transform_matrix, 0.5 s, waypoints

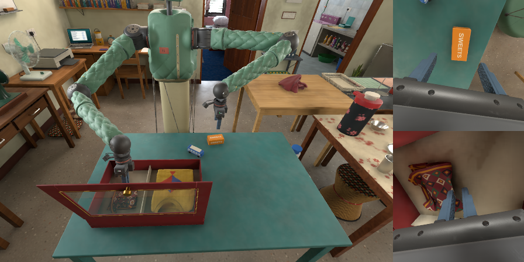R 950 -193 40, 32 0 -95, -95 1 -32, 15. L 624 286 160, 0 0 -100, -100 0 0, 80. Base. Camera 1502 96 813, -77 6 -63, 5 100 3
right matrix: -0.009 -0.948 0.319 0.950 -1.000 0.009 -0.002 -0.193 -0.001 -0.319 -0.948 0.040; gripper: 0.015
left matrix: -0.002 -1.000 0.004 0.624 -1.000 0.002 -0.002 0.286 0.002 -0.004 -1.000 0.160; gripper: 0.080
base: 0.000 0.000 0.000

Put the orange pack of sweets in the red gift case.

right matrix: 0.055 -0.981 0.186 0.943 -0.998 -0.056 0.004 -0.205 0.007 -0.186 -0.983 0.125
left matrix: 0.002 -1.000 0.003 0.623 -1.000 -0.002 -0.003 0.286 0.003 -0.003 -1.000 0.152
